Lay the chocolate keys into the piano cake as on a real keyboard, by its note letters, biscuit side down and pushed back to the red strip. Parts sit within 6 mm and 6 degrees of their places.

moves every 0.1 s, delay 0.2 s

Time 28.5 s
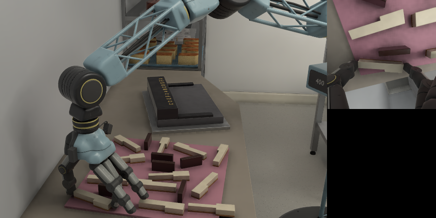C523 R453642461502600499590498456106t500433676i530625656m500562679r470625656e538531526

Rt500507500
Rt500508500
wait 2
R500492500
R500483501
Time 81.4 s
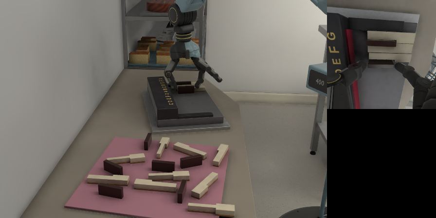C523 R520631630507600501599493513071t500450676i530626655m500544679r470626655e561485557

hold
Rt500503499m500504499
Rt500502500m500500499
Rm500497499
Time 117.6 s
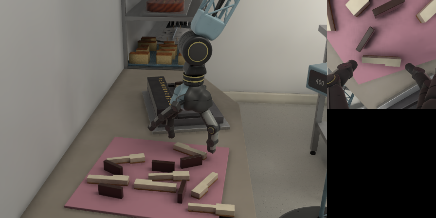C523 R517638522499600502420498560117t500429676i530625657m500569678r470623658e579472528

R500505500
hold
hold
R501500500
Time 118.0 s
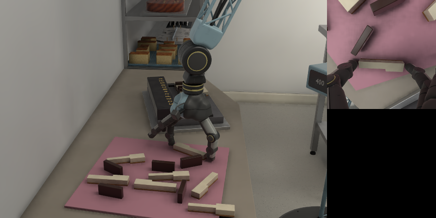C523 R517642522499600502420498560117t500429676i530625657m500569678r470623658e577474527

Rt500506501i500502498m500493501
R500500500
Rt500505500m500493501
Rt500503500m500493501
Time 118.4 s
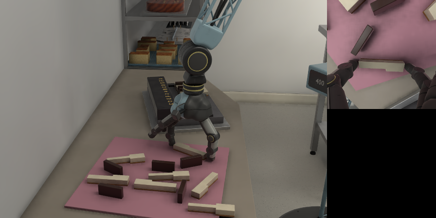C523 R517642522498600502420498560112t500431676i530625656m500566678r470623658e577474527

Rm500493501
Rt500503500
Rm500494500
Rt500504500
Rt500505500
Rt500506500
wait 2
R500493500
R500484501
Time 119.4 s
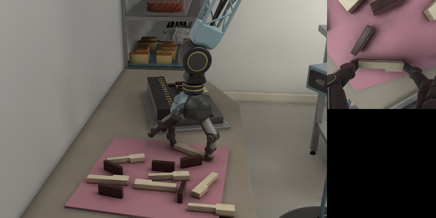C523 R517642522498600502420498560106t500434676i530626655m500563679r470623658e577474527

R501469504499503500500
R501459509499506500500
R502457520500514500500
R504463533501524500500e526480513
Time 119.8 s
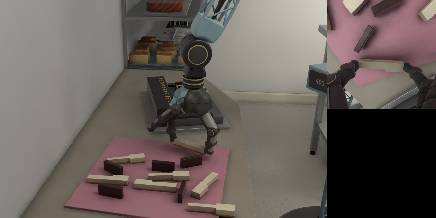C523 R517633523498600501422498562105t500434676i530626655m500563679r470623658e585467530

R505477548500535500500e517487514
R506489561500542500500e507493512
R508497567500547499500e500498510
R508499569501549499500e496501510
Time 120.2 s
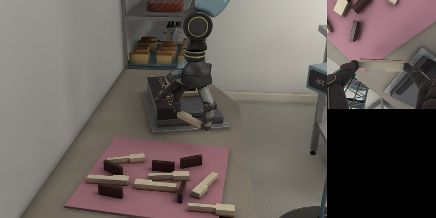C523 R519620539498600501452498588105t500434676i530626655m500563679r470623658e592461536

R509501570501549499500e493504510
R508501570501548500500e490505510
R508500569501549500500
R508500569501549500500
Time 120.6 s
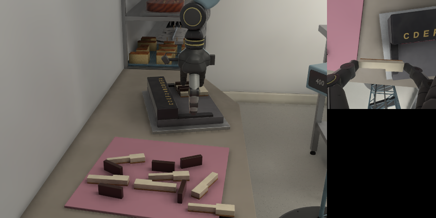C523 R522620564500600502513498599105t500434676i530626655m500563679r470623658e591462539

R508501569501548500500
R508501567501547500500
R507504560501541499500
R506508549501534499500
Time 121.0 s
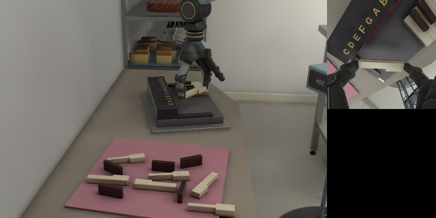C523 R525620596502600501581498559105t500434676i530626655m500563679r470623658e582466546

R504509533501523500500
R503506520501514500500
R502502509501507500500
R500501503
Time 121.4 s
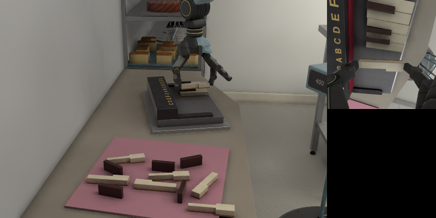C523 R527623615503600500598497519105t500434676i530626655m500563679r470623658e574472550

hold
hold
hold
hold
hold
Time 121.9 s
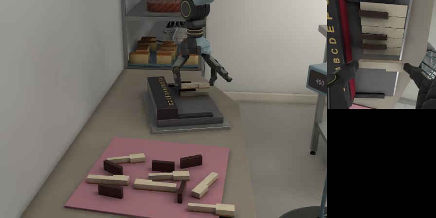C523 R528624616503600501599497515105t500434676i530626655m500563679r470623658e574473550

R501500499
hold
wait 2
R499504501499500500500
R498510501
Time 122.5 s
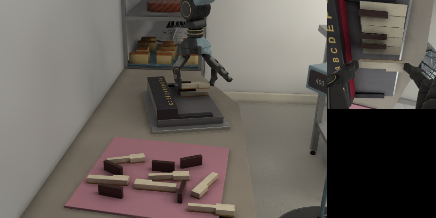C523 R528624616503600501599497515105t500434676i530626655m500563679r470623658e574473550

R498515502
R499517501
R500516501
R501514502
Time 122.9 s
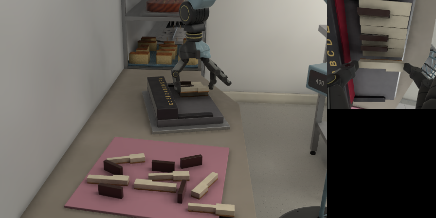C523 R527629616503600500599497515105t500434676i530626655m500563679r470623658e570476552

R501509502
R500505501
hold
hold
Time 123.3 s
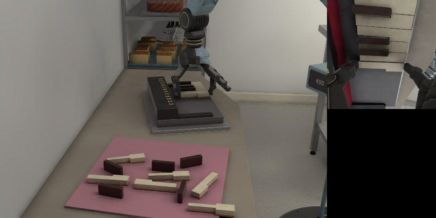C523 R527633617503600500599497515105t500434676i530626655m500563679r470623658e568478553

hold
Rt500495500m500505500
Rt500493499m500507499
Rt500492499m500507499
Rm500505499
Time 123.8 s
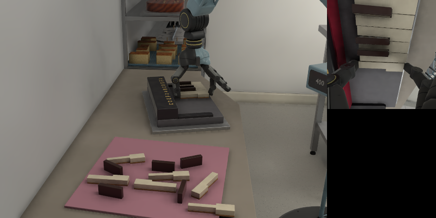C523 R527634617503600500599497515109t500433676i530626655m500565679r470623658e567478553

Rt500498500m500502500
Rt500501500
Rt500502501
hold
hold
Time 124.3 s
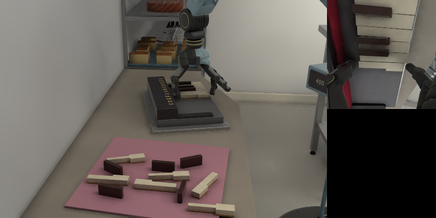C523 R527634617503600500599497515119t500429676i530626655m500571678r470623658e567478553

hold
R500493500t500503500i500498502m500496500r500501499
R500485500t500506500m500493500
R499474497500497500500t500509500m500490500
R498468491500494500500t500509500m500489500r500502498
R494473479500487500500t500507500m500488500
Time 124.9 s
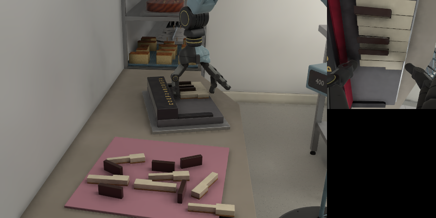C523 R527629617503600500599497515111t500432676i530625657m500566678r470622659e571475552

R491484467500478500500t500506500m500488500
R487494453500469499500t500506500m500489500
R484498442500462499500t500507500m500495500
R482500435500458500500t500508500m500496500
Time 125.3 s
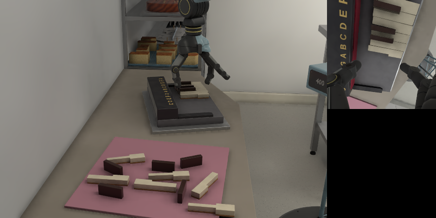C523 R524620607503600501592497539089t500440676i530625657m500552678r470622660e579469546

R481500433500456500500t500508500
R482500433500456500500t500499500i500499501m500494500r500502498
R482500433500456500500t500500499i500501500m500499500r500503497
R482499433500457500500t500503500
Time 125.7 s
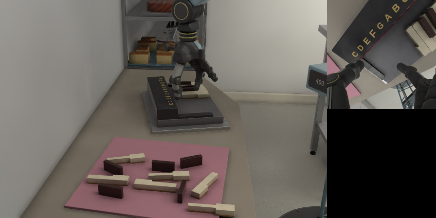C523 R518620583502600503559496581077t500447676i530625657m500548678r470622660e583466540

R482499433499457500500i500499501m500497500r500503497
R482500433499456500500t500508500i500496504m500490499r500499500
R482501434499456500500t500502500i500500499m500501500r500504497
R483502433499457501500r500503497
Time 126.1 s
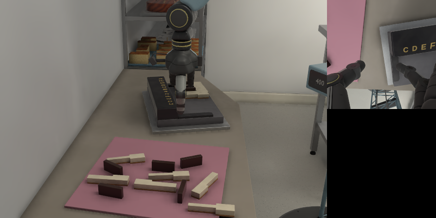C523 R510620551500600504490496599072t500449676i530624658m500545678r470621660e586466532

R482503433499457501500r500506494
R482509434500457501500
R483517437500458500500i500501500r500503497
R485522444499463500500m500501500r500503497
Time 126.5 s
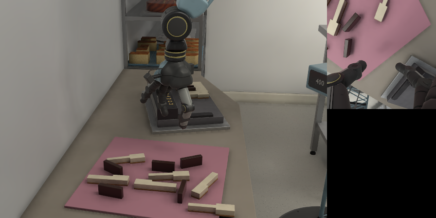C523 R502621523497600504432496573071t500451676i530624657m500546678r470619662e583469526

R488523454499470501500r500503497
R492519469499479501500r500506494
R495512481499488500500
R497505493499495500500
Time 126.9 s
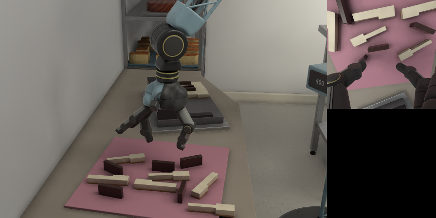C523 R497628503496600502406496535072t500451676i530625657m500546678r470618663e577476522

R499502499
hold
hold
hold
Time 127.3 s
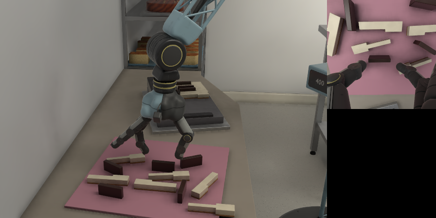C523 R496632498496600501403496523072t500451676i530625657m500547678r470619662e574479521

hold
R500500501
hold
R500500501
hold
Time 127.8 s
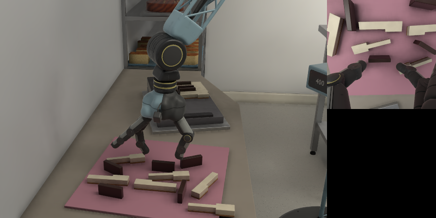C523 R496632498496600501403496524072t500451676i530625657m500547678r470619662e574479521

hold
R502505499
R503510498
R503514498
R501514499
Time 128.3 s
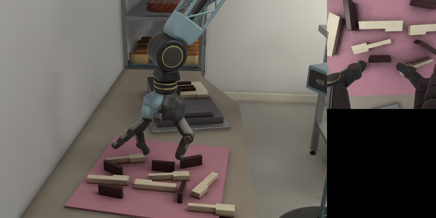C523 R496633498496600501403496524072t500451676i530625657m500547678r470619662e574479521

R501512500
R500509500
hold
hold
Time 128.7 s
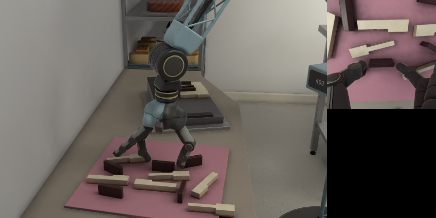C523 R497639497496600501403496524072t500451676i530625657m500547678r470619662e571482520

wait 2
Rt500506500i500502498m500495500r500503498
hold
Ri500502498m500495500
Ri500502498m500495500r500502498
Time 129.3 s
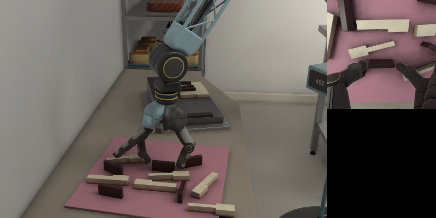C523 R497639497496600501403496524071t500452676i530625657m500546678r470619662e571482520

Rt500502500m500495500r500502498
Rt500503500r500503497
Rt500504499r500504496
Rt500505499
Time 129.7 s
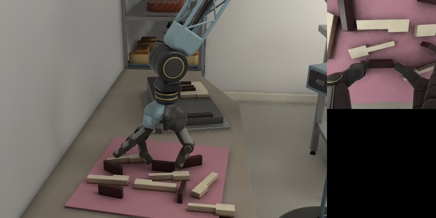C523 R497639497496600501403496524062t500456676i530625657m500541678r470623659e571482520

Rt500506499
Rt500506499m500496500
hold
hold
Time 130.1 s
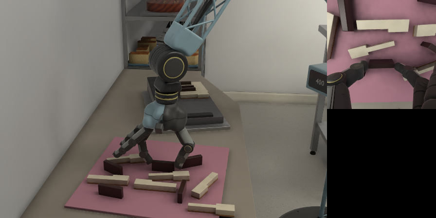C523 R497639497496600501403496524061t500458676i530625657m500542678r470626656e571482520

R500494500e501496506
R500485500e505492508
R501472503499502500500e513485508
R502462507500505500500e520479508
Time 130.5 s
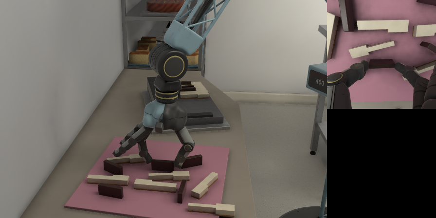C523 R496636498496600501403496524061t500458675i530625657m500542679r470626656e572480521

R504458517500512500500e524476510
R507462529500520499500
R510475544500530499500
R512487554500538500500
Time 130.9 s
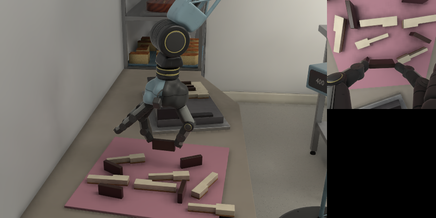C523 R498620504496600501408496540061t500458675i530625657m500542679r470626656e581471525

R514496561500543500500
R514498564500545499500
R515500566501546499500
R514500566501546499500
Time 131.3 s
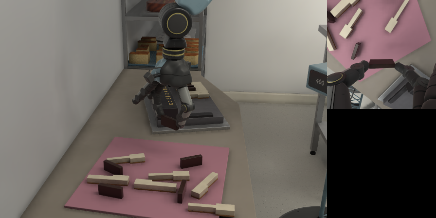C523 R504617529497600503447496585061t500458675i530625657m500542679r470626656e587466530

R515500565501545500500
R515500566501545500500
R515500566501546500500
R515500566500546499500
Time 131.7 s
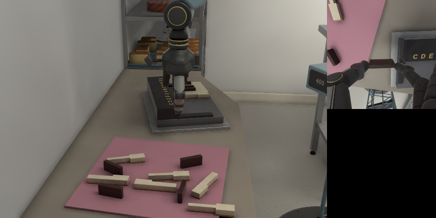C523 R509617553500600504504496600061t500458675i530625657m500542679r470626656e587465532

R514500566500545499500
R514501565501545499500
R514502564501545500500
R514505562501543500500
